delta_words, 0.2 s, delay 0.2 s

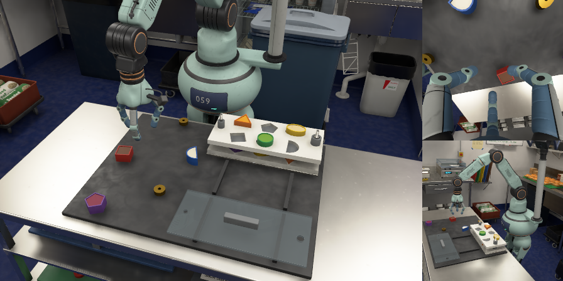R -194 602 841, 0 100 1, -88 1 -48, 61, tips 0 -38 146, 33 19 146, -33 19 147. Base. Camera 711, 0 61 79, 100 0 0

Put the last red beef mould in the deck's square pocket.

R left 51 down 41 near 13 cw 3 open 1t500500500i501500500m500500500
